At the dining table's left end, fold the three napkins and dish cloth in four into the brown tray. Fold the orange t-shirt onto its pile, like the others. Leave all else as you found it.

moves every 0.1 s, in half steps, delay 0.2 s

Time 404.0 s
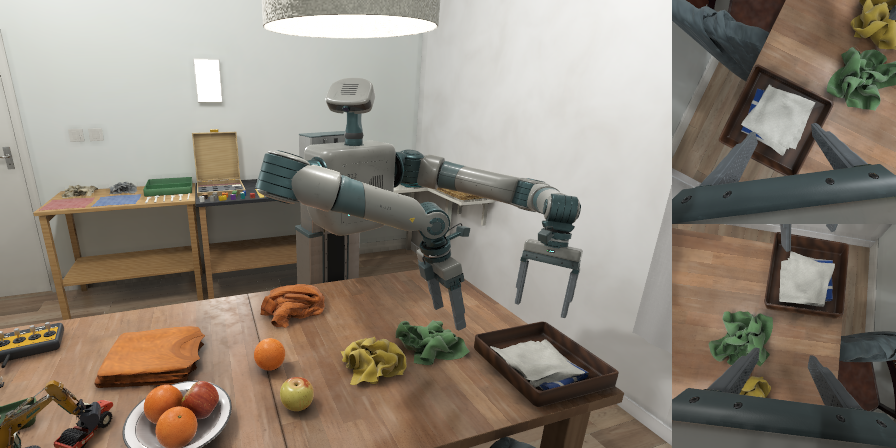C519 R565640473527596507529499404089e465549466 L631643488491598485415500553100e661588579

R409492506 L433500503506456501500
R407494508502500498500 L429500502504456500500
R408494510 L427502502504456500497
R410494510500500498500 L427502502506456501500e472502461
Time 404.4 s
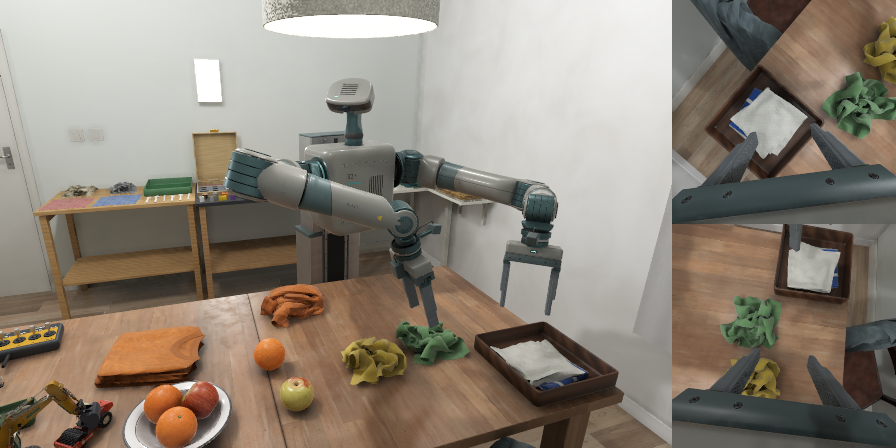C519 R551639474529595508529500404086e448549468 L621643488494599486405499532097e658589574

R412494510500498498496 L427502502506456501500e469500456
R414496512502498496500 L427502502506456499500
R416496513 L429504502504456498497
R420496513502500498500e416518531 L429504502504456500500
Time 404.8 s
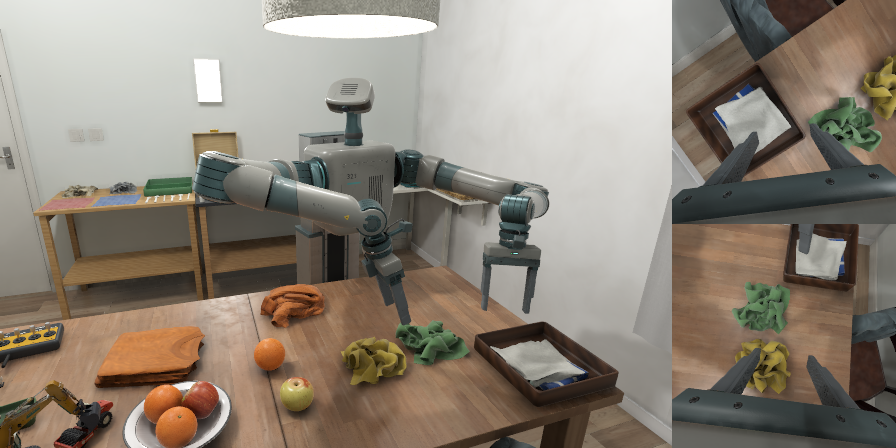C519 R535638476530595509529499404082e430552472 L609644488498599489400499506094e653589567

R424496514500500498497e422516533 L431504502504454500500
R430496512500500498500e426518534 L435504503506454501500
R434496513e430520534 L436504501506456501500
R438498511500502498500e436522535 L439504501504456500500
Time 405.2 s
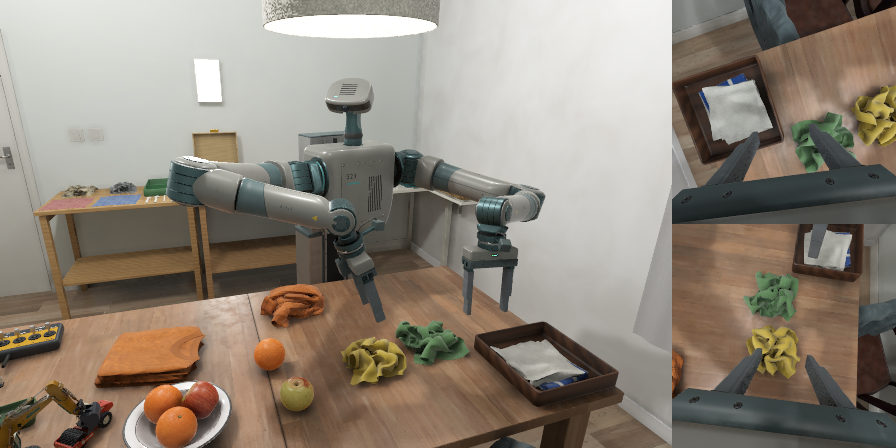C519 R521638478532594510529500404079e415555479 L596645488501600491402499478091e646590560

R440498511502506498500 L442504499502456502500
R445498510500508500500 L444504500502456502500
R447498510500508500500 L444506500502456502500
R449500510500508500500 L444508500502456502500
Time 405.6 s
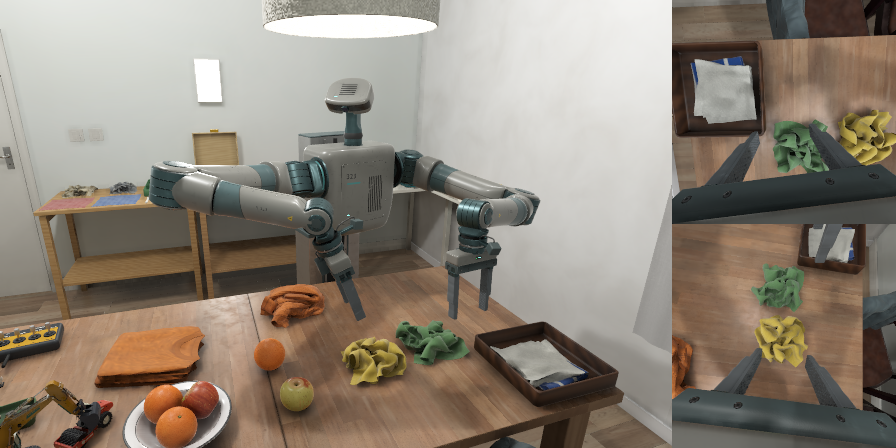C519 R509637479534594509527500404079e403559486 L584646488503600495414500450091e639592553

R449502510500508498500 L446508500502456502500
R452502511500508498500 L446508500502456504500e469494474
R455502509500508500500 L448508500502456504500e471484475
R457502509500508500500 L450508498502456502500e470488477
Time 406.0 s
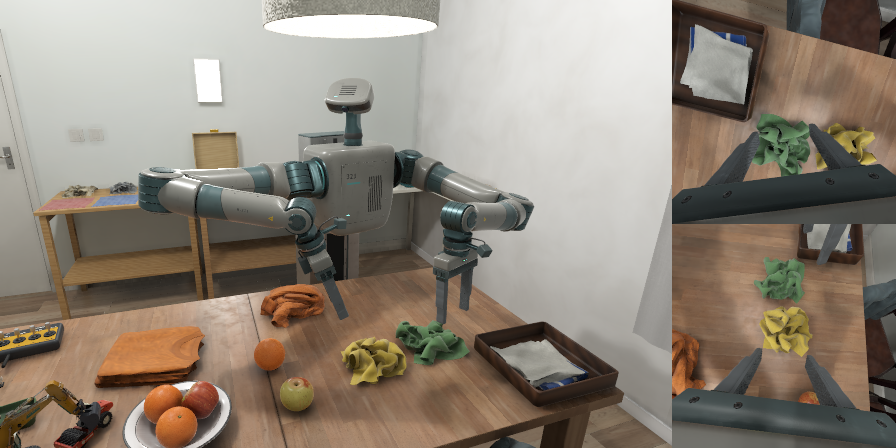C519 R500638481536593507522499402079e393565493 L574648488503600497430500428091e632594548

R459504509500508500500 L452510499502456502500e464504476
R461504510502508498500 L452510499502456502500e464510478
R465504510502508498500 L452510499502456504500
R467504510500508498500 L454510499502454504500
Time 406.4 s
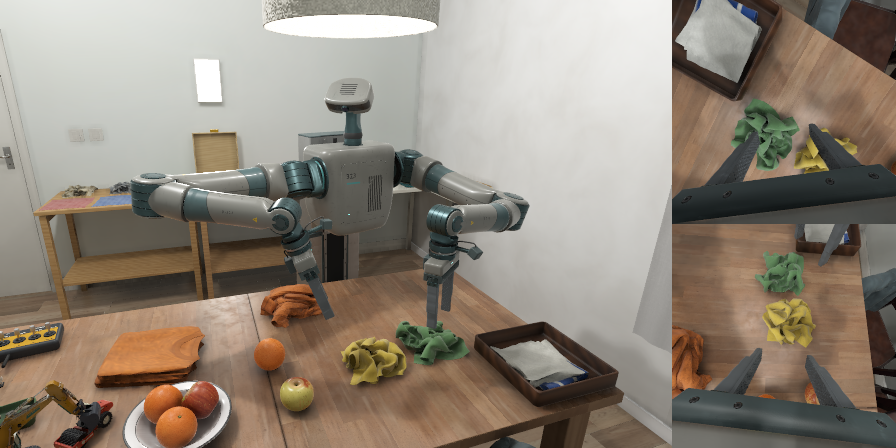C519 R493639482536593506518499402079e386570500 L566650487502600499449500414091e627593544

R473504511500508500500 L458510497502458502500
R481502508 L472506499500470502500
hold
hold
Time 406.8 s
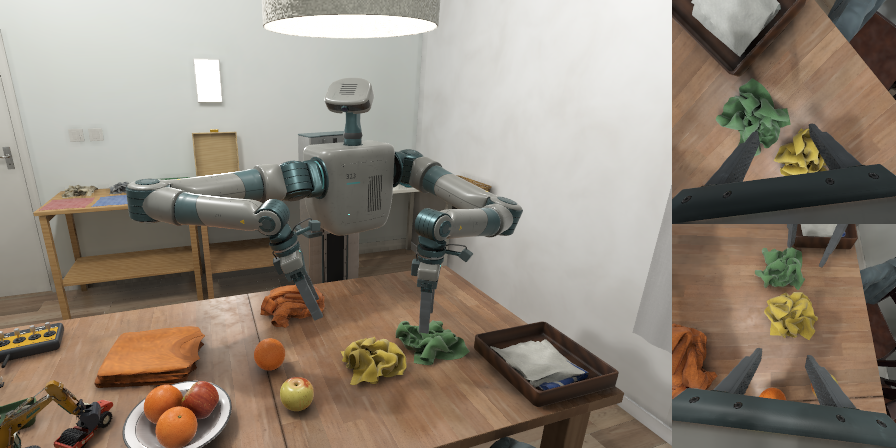C519 R487640483538593505513500401079e381574506 L558652486500600501474501403091e621595541

hold
hold
hold
hold
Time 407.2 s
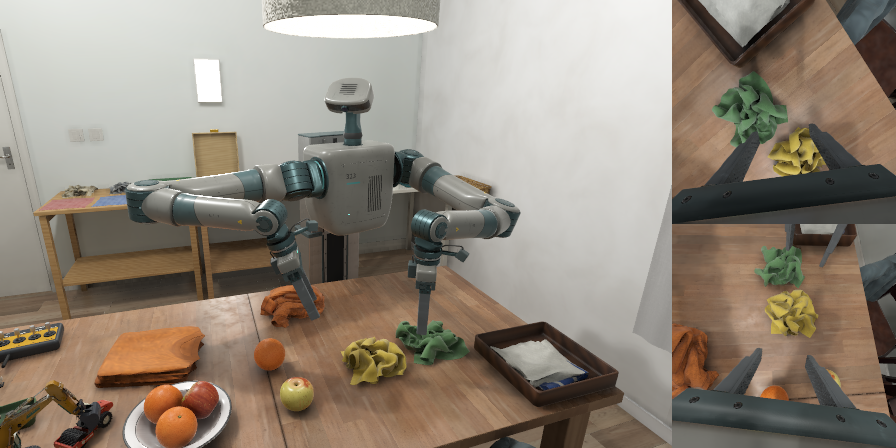C519 R486640483537593505512500401079e381574506 L557652486500600500478500403091e621596541

R502500502 L502498504
hold
hold
R502498502 L502498504
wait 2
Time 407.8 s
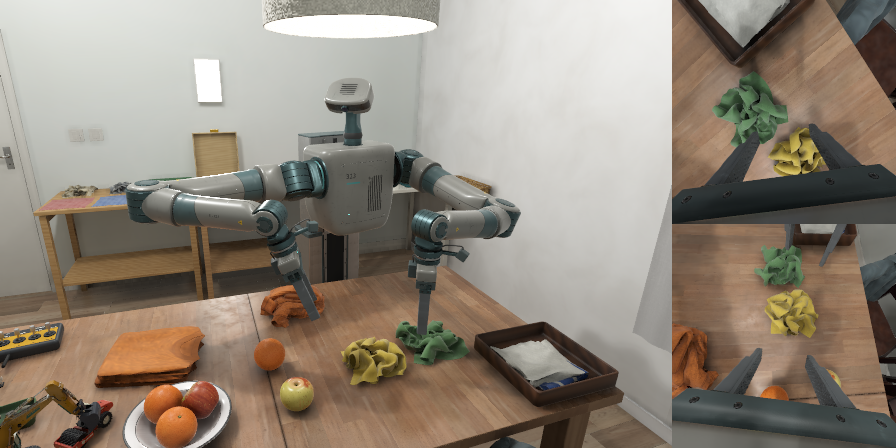C519 R487640483537593505512500401079e381574506 L557652487500600500478500403091e622596541

L495520506500502500473
L491544507500504500460
L489560507502504500468
L489564507500504498463
L487564507500504498500
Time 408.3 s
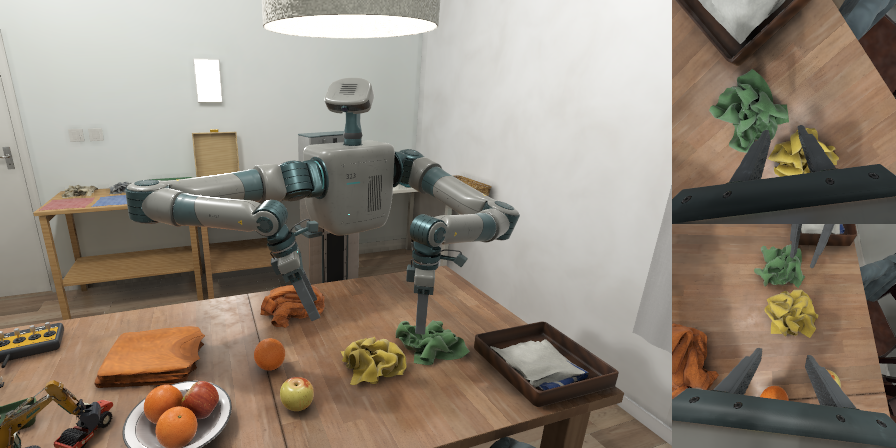C519 R487640483537593505512500401079e381574506 L556658487500600501476500403039e621600542

L487562507500504500500
L491556505
L497548506
L502542504e496518504
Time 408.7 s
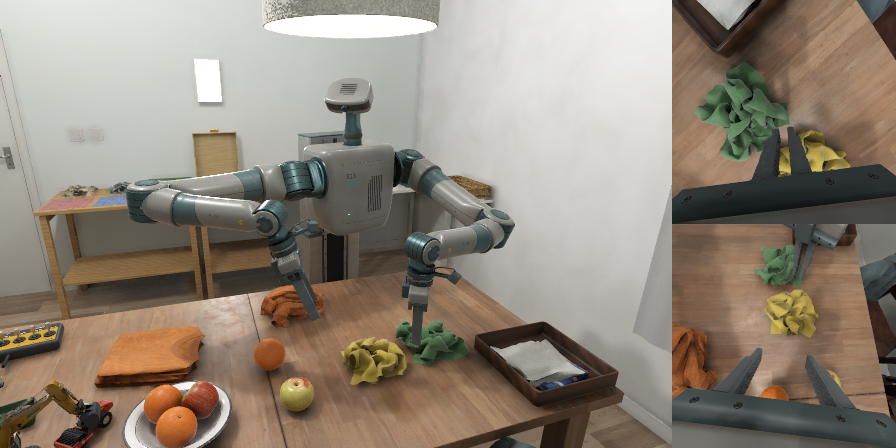C519 R487640483537593505512500401079e381574506 L554671488500600501474501403014e618606543

L504540504
L504538502
L502536502500500500507
L503524506
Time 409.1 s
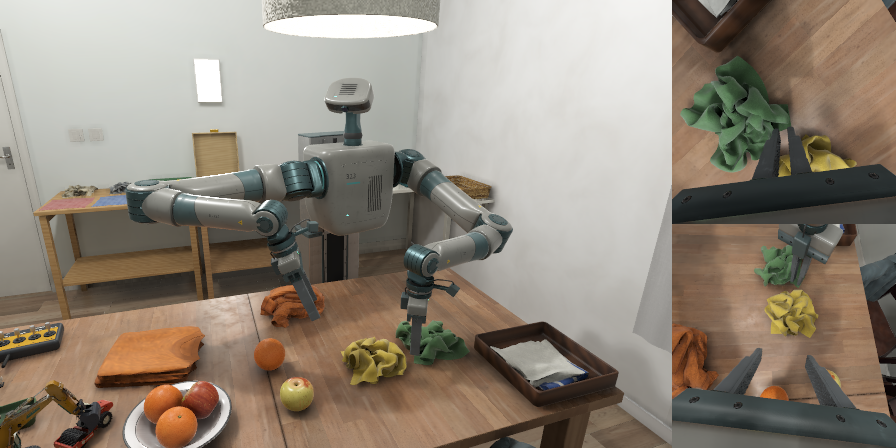C519 R487640483537593505512500401079e381574506 L555678488500600501474501403015e618610544

L503512508500500500507
L505502511
L505500511
L503498508
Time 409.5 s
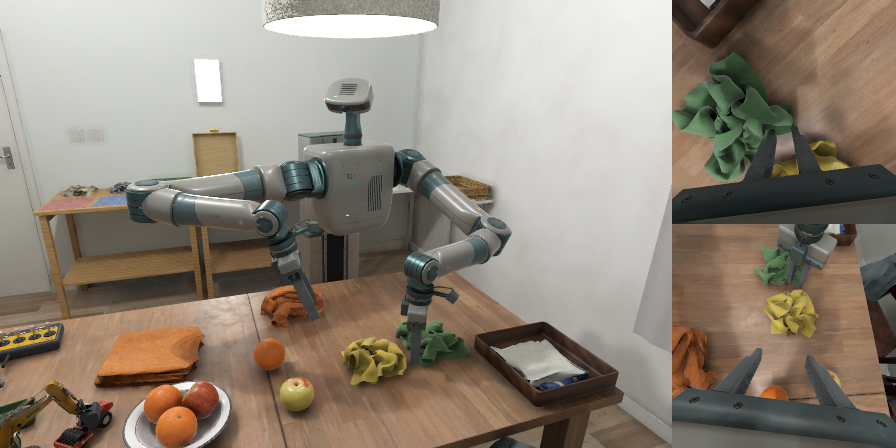C519 R487640483537593505512500401079e381574506 L555681489500600501474501403028e618612545

hold
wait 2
L502502502
L502506502498500500500
L500508502
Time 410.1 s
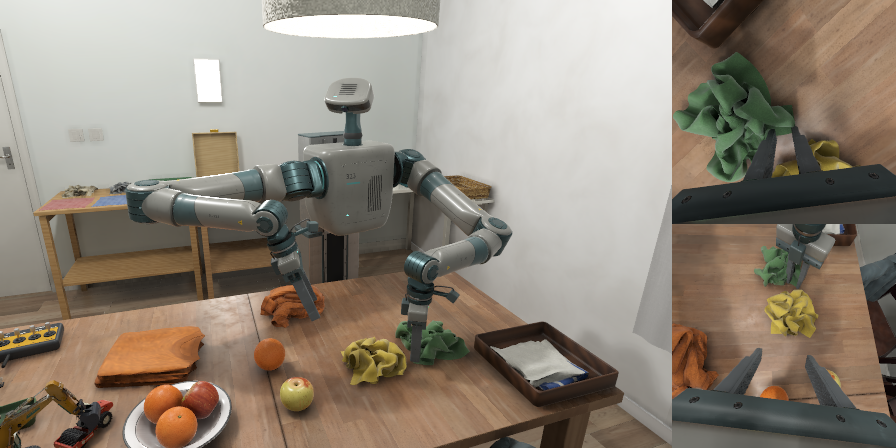C519 R487640483537593505512500401079e381574506 L555681490500600501474501403028e619612545

L500508502
hold
L500504502500500500497
L500504502500500500496
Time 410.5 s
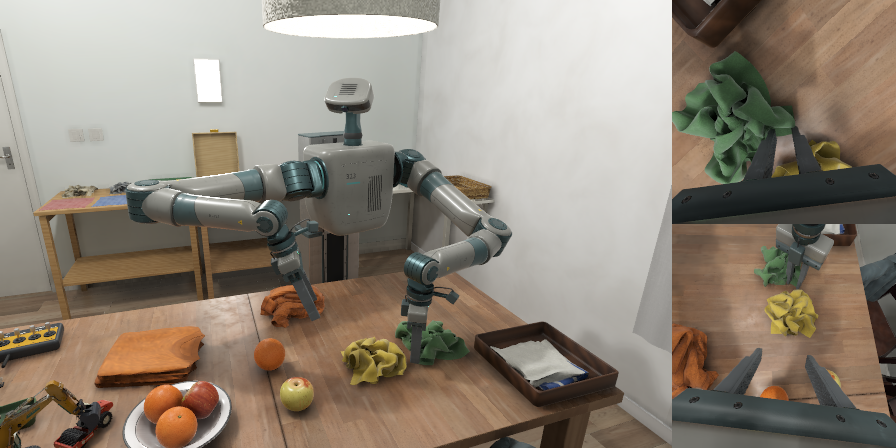C519 R487640483537593505512500401079e381574506 L555682490501600501474501403029e619612545

hold
L500504502498500502503
hold
hold
